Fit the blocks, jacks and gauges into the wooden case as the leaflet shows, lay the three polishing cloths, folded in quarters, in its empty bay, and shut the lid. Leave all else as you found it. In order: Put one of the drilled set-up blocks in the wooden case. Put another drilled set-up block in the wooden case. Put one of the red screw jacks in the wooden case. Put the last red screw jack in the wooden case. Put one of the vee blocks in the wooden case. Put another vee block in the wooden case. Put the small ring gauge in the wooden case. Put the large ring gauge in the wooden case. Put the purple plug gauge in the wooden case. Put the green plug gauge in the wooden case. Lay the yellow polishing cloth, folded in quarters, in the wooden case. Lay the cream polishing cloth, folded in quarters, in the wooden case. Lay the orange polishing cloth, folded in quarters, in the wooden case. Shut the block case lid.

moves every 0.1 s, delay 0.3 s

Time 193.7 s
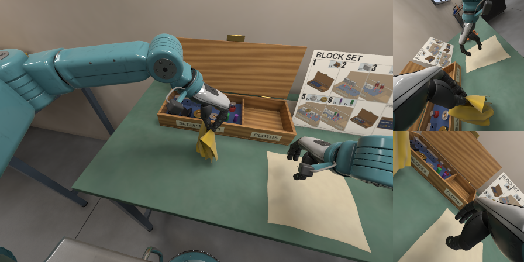C548 R569601302500600500521500598046t515516624i521577626m504578625e628548241 L510584325500600500404500472000t513462625i522452625m508449625e414541311 E512548

L493500505500487501500
L492500505500487501500
L493500505501487500500
L492500505501486500500
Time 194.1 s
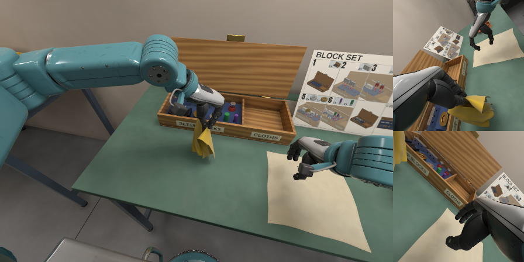C548 R569601302500600500521500598046t515516624i521577626m504578625e628548241 L507584327500600500411500454000t513462625i522452625m508449625e413540310 E512548

L492500505500486500500
L493500504500487500500
L493499505500487500500
L493499505500487500500e500495500
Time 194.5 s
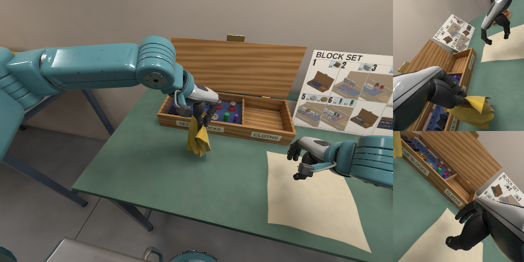C548 R569601302500600500521500598046t515516624i521577626m504578625e628548241 L504584329500600500423500437000t513462625i522452625m508449625e411540309 E512548

L493500505500487500500
L493500504500486501500
L492500504500486501500
L492499505500487500500
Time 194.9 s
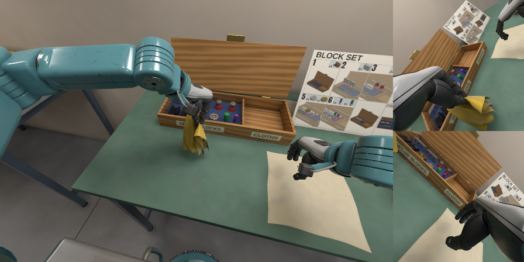C548 R569601302500600500521500598046t515516624i521577626m504578625e628548241 L501583331500600500436500423000t513462625i522452625m508449625e411538309 E512548

L493500505500487500500
L493500505500487500500t507461480
L493500505500486500500
L493499504500487501500
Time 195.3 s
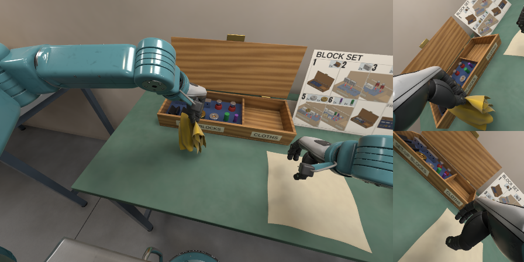C548 R569601302500600500521500598046t515516624i521577626m504578625e628548241 L497583333500600500453500412000t513462625i522452625m508449625e412538310 E512548

L494499503500489501500
L495500503501491500500
L497500503501494500500
L498500501500497500500
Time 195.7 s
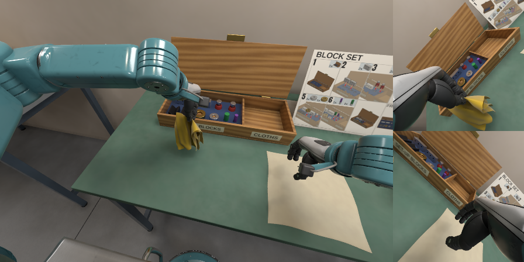C548 R569601302500600500521500598046t515516624i521577626m504578625e628548241 L494583335500600500470500404000t513461625i522452625m508449625e413538310 E512548

L499500500
L499500500500499500500
hold
hold
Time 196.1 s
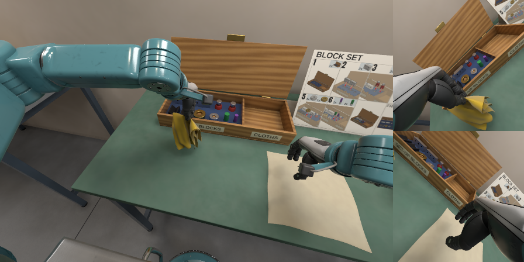C548 R569601302500600500521500598046t515516624i521577626m504578625e628548241 L493583336500600500478500402000t513461625i522452625m508449625e414538310 E512548

hold
B500498500
B500490500
L501500500 B501478500
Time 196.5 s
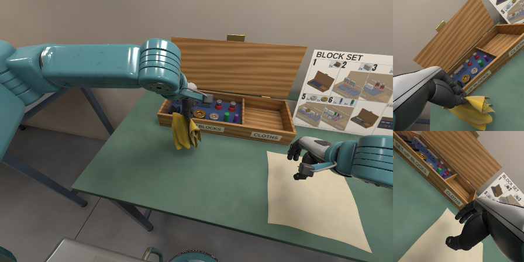C548 R569601302500600500521500598046t515516624i521577626m504578625e628548241 L493583336500600500479500402000t513461625i522452625m508449625e414538310 E512548

B501466500
B501456501
B501448501
B501442501
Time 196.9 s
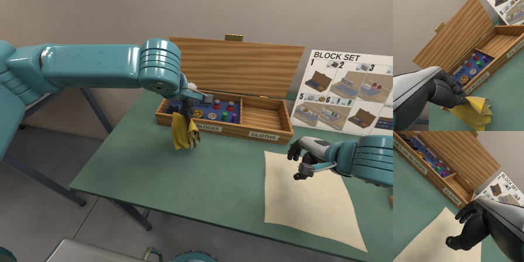C548 R569601302500600500521500598046t515516624i521577626m504578625e631548240 L493583336500600500478501402000t512461625i522453625m508449625e417538310 E512548

B502438501
B502437501
B502437501
B501440501
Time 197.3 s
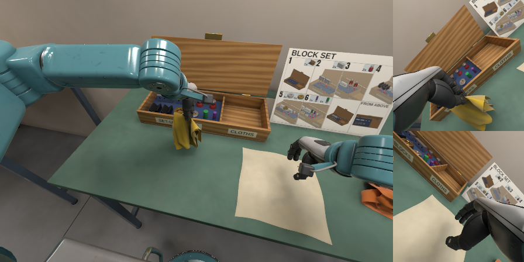C548 R569601302500600500521500598046t515516624i521577626m504578625e631548240 L493583336500600500478500402000t512461625i522453625m508449625e417538310 E512548

B501446500
B501454500
B501463501
B501473501
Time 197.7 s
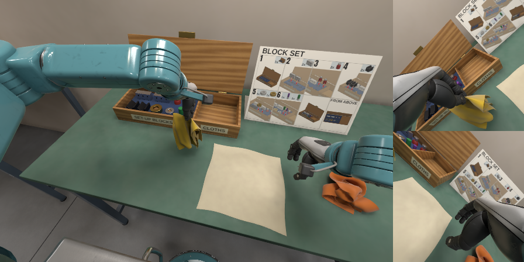C548 R569601302500600500521500598046t515516624i521577626m504578625e630548240 L493583336500600500478500402000t512461625i522453625m508449625e416538310 E512548

B500484500
hold
hold
hold
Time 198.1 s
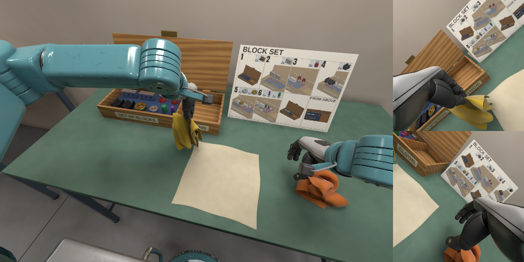C548 R569601302499600500521500598046t515516624i521577626m504578625e628548241 L493583336500600501478500402000t512461625i522453625m508449625e414538310 E512548

hold
hold
hold
hold
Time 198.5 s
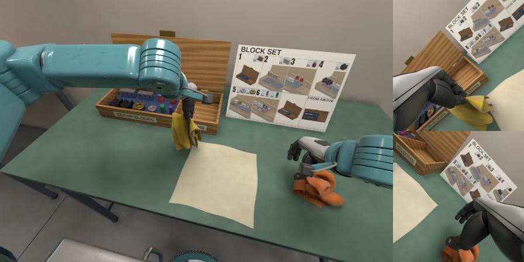C548 R569601302500600500521500598046t515516624i521577626m504578625e628548241 L493583336500600500478500402000t512461625i522453625m508449625e414538310 E512548

hold
hold
hold
hold
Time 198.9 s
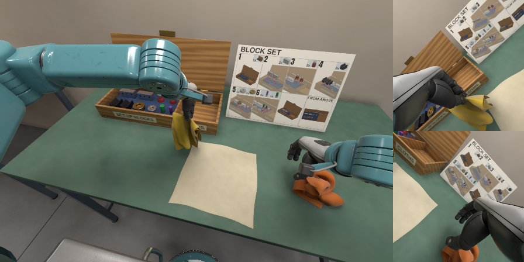C548 R569601302500600500521500598046t515516624i521577626m504578625e628548241 L493583336500600500478500402000t512461625i522453625m508449625e414538310 E512548

hold
hold
hold
hold
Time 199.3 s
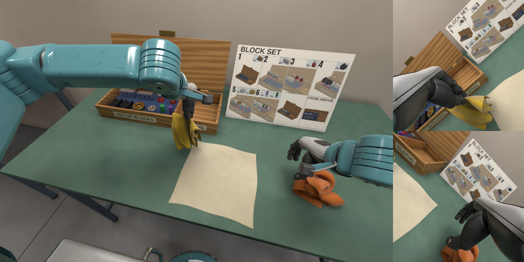C548 R569601302500600500521500598046t515516624i521577626m504578625e628548241 L493583336500600500478500402000t512461625i522453625m508449625e414538310 E512548

hold
hold
hold
hold
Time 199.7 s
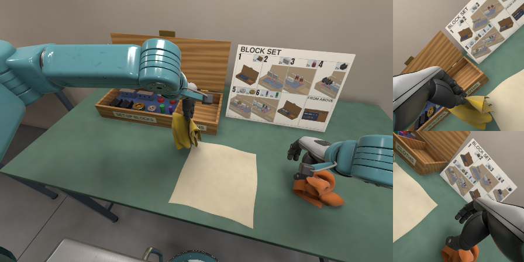C548 R569601302500600500521500598046t515516624i521577626m504578625e628548241 L493583336500600500478500402000t512461625i522453625m508449625e414538310 E512548

hold
hold
hold
hold
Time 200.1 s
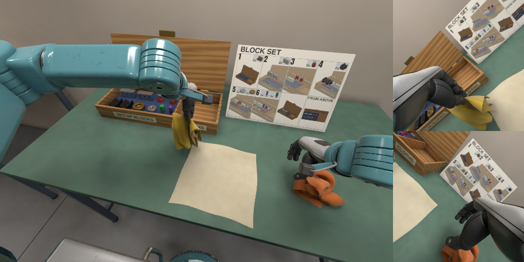C548 R569601302500600500521500598046t515516624i521577626m504578625e628548241 L493583336500600500478500402000t512461625i522453625m508449625e414538310 E512548

hold
hold
hold
hold
